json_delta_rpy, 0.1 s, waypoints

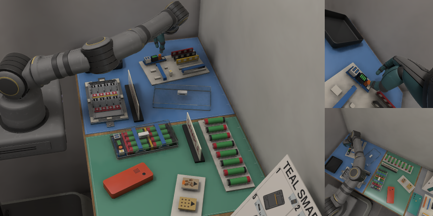R 529 222 56, 0 -1 -100, -20 98 -1, 12, tips 13 22 104, 13 57 105, 6 37 62. Base. Camera 228 -1201 1043, 16 74 -66, 98 -21 1

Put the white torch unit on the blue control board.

{"arm": {"position": {"x": 9.1, "y": -53.1, "z": 10.0}, "rotation": {"roll": 0.3, "pitch": 0.1, "yaw": 0.7}, "grip": 0.00, "thumb": {"thumb_x": 1.0, "thumb_y": 15.0, "thumb_z": -4.0}, "index": {"index_x": 2.0, "index_y": -16.0, "index_z": -5.0}, "middle": {"middle_x": 0.0, "middle_y": 0.0, "middle_z": -2.0}}, "base": {"forward": 0.0, "left": 0.4, "turn_left": 0.0}}
